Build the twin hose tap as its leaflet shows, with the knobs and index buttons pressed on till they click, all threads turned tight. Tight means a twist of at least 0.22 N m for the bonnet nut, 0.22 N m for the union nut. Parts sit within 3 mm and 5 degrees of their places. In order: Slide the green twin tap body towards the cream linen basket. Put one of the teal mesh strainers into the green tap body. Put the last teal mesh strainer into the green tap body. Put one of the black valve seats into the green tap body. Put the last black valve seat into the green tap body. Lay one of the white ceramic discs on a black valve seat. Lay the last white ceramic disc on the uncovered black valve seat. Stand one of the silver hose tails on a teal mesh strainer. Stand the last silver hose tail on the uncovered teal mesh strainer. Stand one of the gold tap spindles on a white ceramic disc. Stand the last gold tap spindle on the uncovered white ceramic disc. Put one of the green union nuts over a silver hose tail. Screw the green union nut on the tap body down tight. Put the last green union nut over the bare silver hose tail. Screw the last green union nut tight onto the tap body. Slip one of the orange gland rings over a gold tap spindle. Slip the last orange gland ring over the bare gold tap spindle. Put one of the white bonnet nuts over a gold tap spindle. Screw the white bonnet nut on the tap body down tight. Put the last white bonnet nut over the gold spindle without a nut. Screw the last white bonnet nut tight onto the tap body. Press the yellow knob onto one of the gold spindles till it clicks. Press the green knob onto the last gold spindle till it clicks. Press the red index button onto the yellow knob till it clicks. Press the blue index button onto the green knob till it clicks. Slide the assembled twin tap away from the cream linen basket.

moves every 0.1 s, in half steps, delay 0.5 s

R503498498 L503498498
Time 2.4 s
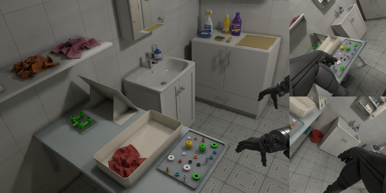C533 R644694512500600500447500585081t513490603i518589604m503590605r489590602l476588586e731635503 L584679414500600500553500415080t513510603i518411604m503410605r489410602l476412586e627642325

hold
Li501500500r500509501l500502501
Lm501500500r500536496l502520506
Li502500500m502500500r502553473l505545497
L503498501r502543457l506551473
Lr502519463l503531461
Ll502509469
Ll500500489
Li500501500r500500496l501500496
R511500508 L502500499t500494501i500509501m500506500
R521500518500502500500 L501502502t500489501i500514501m500512500l500500498
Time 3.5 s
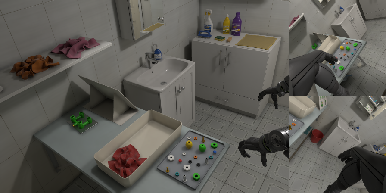C533 R644694512500600500447500585081t513490603i518589604m503590605r489590602l476588586e731635503 L584679414500600500553500415080t513510603i520411604m505410605r491464577l481458582e627642325

R540500535500504500500 L496504505t500488501i500514500m500512500l500500499
R559500552 L493506508500502500500t500488500i500512500m500512500
R578500567500506500500 L488508511500504500500t500488500i500505500m500511500
R595502577500508500500 L486512512t500494500i500504500m500505500
R608502580500510500500 L484512513499504503500t500499500i500501500
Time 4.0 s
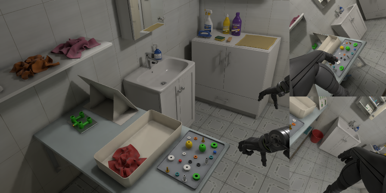C533 R644694512500600500447500585081t513490603i518589604m503590605r489590602l476588586e731635503 L584679414500600500553500415080t513509604i520414605m505412605r491467557l482467551e626642326

R614502578500510500500 L483514514499504503500t500488499i500507500m500505499r500499498l500500499
R618502572500508500500e604506514 L483512514501504502500t500498500i500501500m500503500r500500499l501500500
R620502568500508500500 L480514513500504500500t501487498i500507499m500507499r500500499l500500499
R622504560500508500500 L480514513500504500500t500504500i500498500m500499500r500500501l500500501
R624504555499510498500 L481514515500504500500
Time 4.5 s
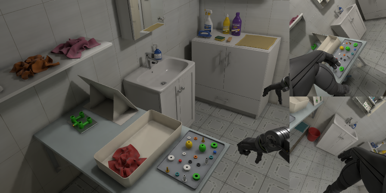C533 R656694523500600500450500587081t513490603i518589604m503590605r489590602l476588586e743635507 L582681416501600500552500414048t513491605i520431605m505430605r491467556l482467550e624643327

R624504550499510498500 L483512514501504502500
R625502545499510498500 L483512514501504502500
R626502538500510500500e602522478 L483512514
R627502530500510500500e601524472 L481514515500504500500
R625504524500508500500e598528466 L481514515
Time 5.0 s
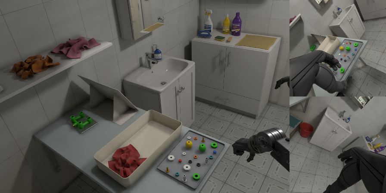C533 R680695539499600500456500590081t513490603i518589604m503590605r489590602l476588586e766637510 L577685419500600500549500413034t513482604i520436605m505435605r492466555l482467550e619645330

R625504520499508498500 L480514513500504500500
R624502514499508498500 L480514513501504502500
R624504509499510498500 L482514512501504502500
R623502503502510499500 L483514514501504502500
R623504498500510500500 L481512515
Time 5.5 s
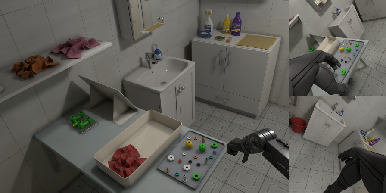C533 R706696548499600500462500593081t513490603i518589604m503590605r489590602l476588586e789642507 L573688422500600500547500412044t513489604i520433605m505432605r491466556l482467551e615649334

R621502492499510498500 L481512515498504501500
R619504487499508498500 L480514513498504501500
R616504482499508498500 L480514513500504500500
R614504475499510498500 L480514513501504502500
R613502472499510498500e550562424 L480514513501504502500
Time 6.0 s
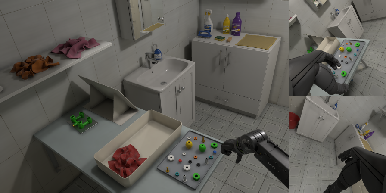C533 R732697551499600500468500595081t513490603i518589604m503590605r489590602l476588586e809652497 L569691425500600500544500410044t513489604i520433605m505432605r491466556l482467551e611652337

R610502467499510498500e545550420 L480514513
R608502463499510498500e542536415 L480514513500504500500
R605502458499510498500e538520412 L480514513500504500500
R603502454499510498500e535512407 L480514513500504500500
R600502449499508498500e533502402 L480514513501504502500
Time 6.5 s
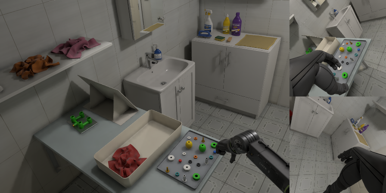C533 R757698549499600500474500597081t513490603i518589604m503590605r489590602l476588586e824667483 L564694429500600500541500409044t513489604i520433605m505432605r491466556l482467551e607657342

R596502447499508498500e526494403 L480514513501504502500
R592502442499508498500e524484395 L481514515
R583502443499508498500e519472398 L480512513500504500500
R573500446500508500500e510462407 L482510512
R557500455500508500500e506460424 L487510510
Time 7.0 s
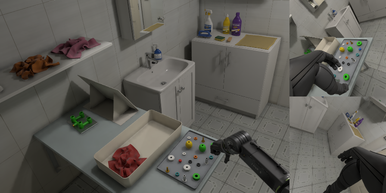C533 R779698541499600500481500598081t513490603i518589604m503590605r489590602l476588586e833675465 L560697432500600500538500408044t513489604i520433605m505432605r491466556l482467551e604662346

R541500463e503468439 L490508508
R528502476e501480461
R516500487 L497500502501502502500
hold
hold
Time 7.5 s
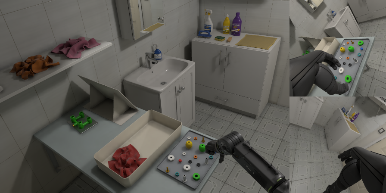C533 R797699530500600500487500599081t513490603i518589604m503590605r489590602l476588586e838672443 L555700435500600500536500407044t513489604i520433605m505432605r491466556l482467551e602667351

hold
hold
hold
hold
L503498496
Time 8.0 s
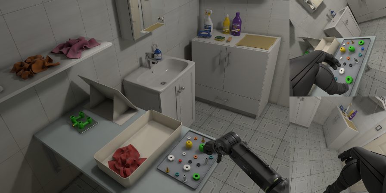C533 R803699525500600500489500599081t513490603i518589604m503590605r489590602l476588586e838667435 L554701436500600500535500406044t513489604i520433605m505432605r491466556l482467551e601669353

R503498498
hold
hold
R502500499
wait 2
B501499501
B504498502
B509496504
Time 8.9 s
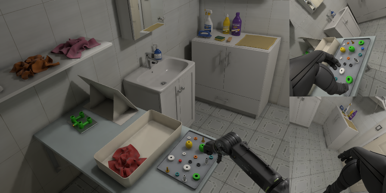C533 R803699525500600500489500599081t513490603i518589604m503590605r489590602l476588586e838667435 L554701436500600500535501406044t513489604i520433605m505432605r491466556l482467551e601668353

B513494506
B517491508
B522489510
B526487512
B530485514
B534483516
B538482518
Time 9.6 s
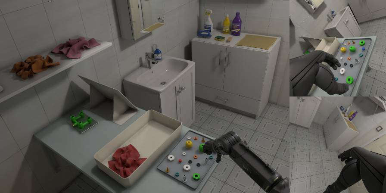C533 R801699529500600500488500599081t513490603i518589604m503590605r489590602l476588586e837667440 L553701437500600501536501407044t513489604i520433605m505432605r491466556l482467551e601668355

B541480520
B545478522
B548476523
B551475524
B554474525
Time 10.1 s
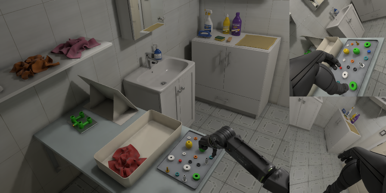C533 R793699549500600500483500599081t513490603i518589604m503590605r489590602l476588586e833667461 L550701445499600501540501408044t513489604i520433605m505432605r491466556l482467551e602668365

B557473527
B560472528
B562471529
B563470530
B564469531
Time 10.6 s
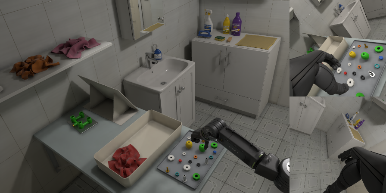C533 R777699581500600500475500597081t513490603i518589604m503590605r489590602l476588586e824667497 L543701458499600501548501412044t513489604i520433605m505432605r491466556l482467551e601668382

B566468531
B568468532
B569468532
B569467533
B569467533
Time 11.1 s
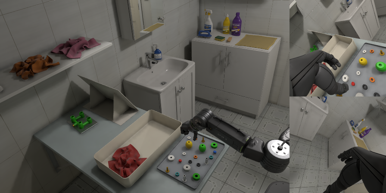C533 R752699621500600500465500594081t513490603i518589604m503590605r489590602l476588586e808667542 L532701474499600500557501418044t513489604i520433605m505432605r491466556l482467551e598668404

B568468533
B568468532
B568468532
B567468531
B565468531
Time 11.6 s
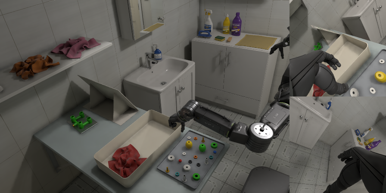C533 R719699662500600500454500589081t513490603i518589604m503590605r489590602l476588586e784667591 L518701490499600500566501425044t513489604i520433605m505432605r491466556l482467551e593668429

B564469530
B563470529
B560471528
B558473528
B555474527
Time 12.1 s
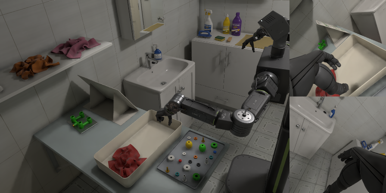C533 R682699700500600500444500583081t513490603i518589604m503590605r489590602l476588586e754667636 L503701504499600500575501433044t513489604i520433605m505432605r491466556l482467551e584668453

B553475525
B550476523
B546477522
B542479520
B539481519
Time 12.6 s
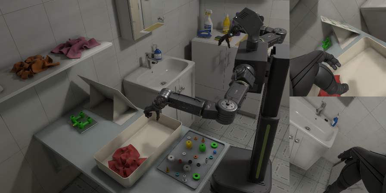C533 R644699730500600500435500576081t513490603i518589604m503590605r489590602l476588586e723667674 L487701516499600500581500442044t513489604i520433605m505432605r491466556l482467551e573668473

B536482517
B532484515
B528486513
B524489511
B519491509
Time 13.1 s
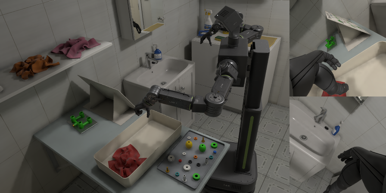C533 R611699750500600500429500570081t513490603i518589604m503590605r489590602l476588586e695667702 L474701524499600500586500449044t513489604i520433605m505432605r491466556l482467551e564668488

B515492507
B511494505
B506497503
hold
hold
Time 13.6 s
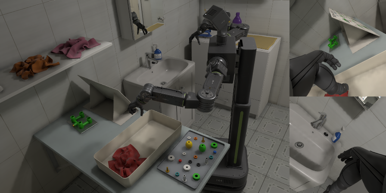C533 R590699762500600500425500566081t513490603i518589604m503590605r489590602l476588586e677667718 L465701528499600500589500454044t513489604i520433605m505432605r491466556l482467551e557668498

hold
hold
hold
B502501499
B509504495
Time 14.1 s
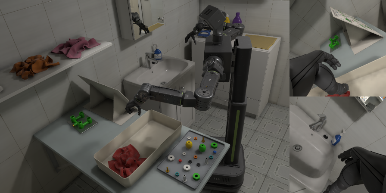C533 R584699765500600500424500565081t513490603i518589604m503590605r489590602l476588586e671667722 L463701529499600500589500455044t513489604i520433605m505432605r491466556l482467551e555668500

B520508487
B533514479
B544518473
B553521468
B557522465
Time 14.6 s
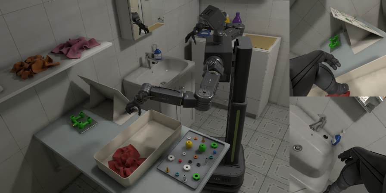C533 R584699765500600500424500565081t513490603i518589604m503590605r489590602l476588586e671667722 L463701529499600500589501455044t513489604i520433605m505432605r491466556l482467551e554669500

B558523464
B555522466
B550520469
B541517474
B530512481
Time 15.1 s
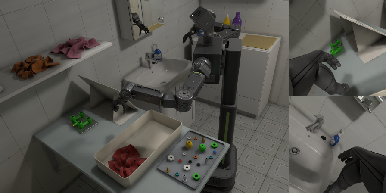C533 R576699764500600500430500571081t513490603i518589604m503590605r489590602l476588586e659667716 L436701539499600500585501448044t513489604i520433605m505432605r491466556l482467551e524669504

B517507490
hold
hold
hold
hold
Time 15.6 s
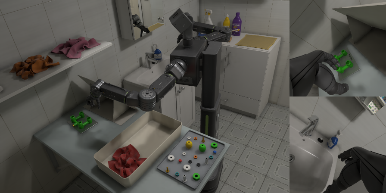C533 R563699765500600500439500579081t513490603i518589604m503590605r489590602l476588586e641667706 L397702559500600500579500438044t513489604i520433605m505432605r491466556l482467551e482668512

hold
hold
hold
hold
hold
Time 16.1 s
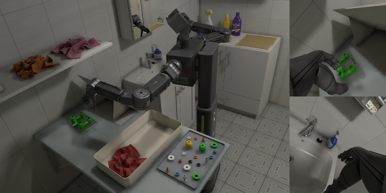C533 R563699765499600500440500580081t513490603i518589604m503590605r489590602l476588586e638667705 L393701562499600500578501437044t513489604i520433605m505432605r491466556l482467551e476668514

hold
hold
L492506500500498500500
L482514501500496500500
L468526503500494500500
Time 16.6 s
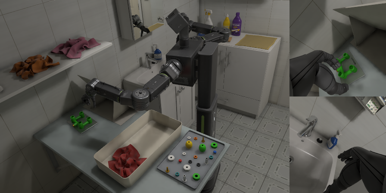C533 R562699766500600500440500580081t513490603i518589604m503590605r489590602l476588586e638667706 L392701562499600500578501437044t513489604i520433605m505432605r491466556l482467551e476669514

L456534505500492500500
L444544504500488500500
L434552506500486500500
L424560508500484502500
L418566508498482502500
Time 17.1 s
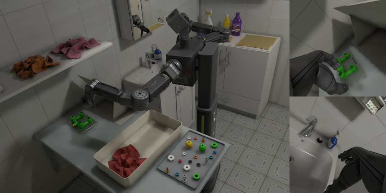C533 R562699766500600500440500580081t513490603i518589604m503590605r489590602l476588586e638667706 L391703562500600500578501438044t513489604i520433605m505432605r491466556l482467551e475669515

L422568508498482502500
L432566508498484502500
L446560506498486502500
L460554503498488502500
L474546501498490502500
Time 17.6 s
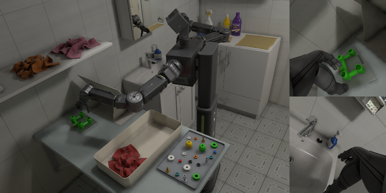C533 R562699766500600500440500580081t513490603i518589604m503590605r489590602l476588586e638667706 L377713563500600501584500445044t513489604i520433605m505432605r491466556l482467551e466678524

L484536500
L492522500500496502500
hold
hold
hold
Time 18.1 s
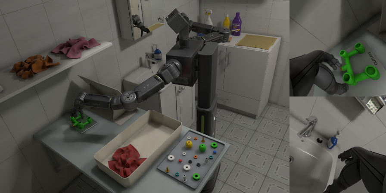C533 R562699766500600500440500580081t513490603i518589604m503590605r489590602l476588586e638667706 L365726564501600500589499454044t513489604i520433605m505432605r491466556l482467551e457685538

hold
L502510498t500499500
L502522498t501487498i500506499m500505499r500500499l500500499
L502530500t500497500i500502500m500502500
L502532500t500491499i500505500m500505500
L502528498t499504501i500499501m500500501
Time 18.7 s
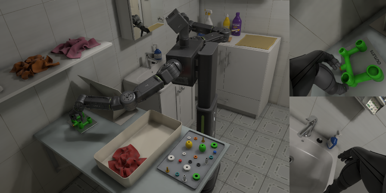C533 R562699766500600500440500580081t513490603i518589604m503590605r489590602l476588586e638667706 L363730565500600500590500456044t513489604i520433605m505432605r491466556l482467551e456687541

L502524498i500499500
L502518500t500505501
L502514500
L502508500t500501500
hold
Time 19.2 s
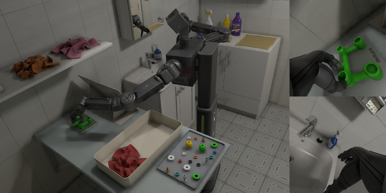C533 R562699766500600500440500580081t513490603i518589604m503590605r489590602l476588586e638667706 L363735565500600500590500456034t513482604i520436605m505435605r492466555l482467550e456688542

hold
hold
Lt500495500i500505500m500505500
hold
Lt500495500i500505500m500505500
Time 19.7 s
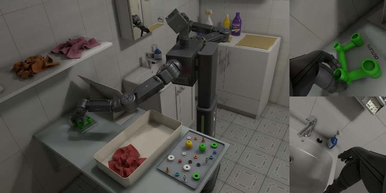C533 R562699766500600500440500580081t513490603i518589604m503590605r489590602l476588586e638667706 L363739565500600500590500456038t513486605i520435605m505435605r492466555l482467550e456690543

Lt500495500i500505500m500505500
Li500505500m500505500
Lt500501500i500505500m500505500
Li500505500m500505500
Lt501489498i499504499m500504499
Lt503472490i498510496m500510495r500500498l501500498
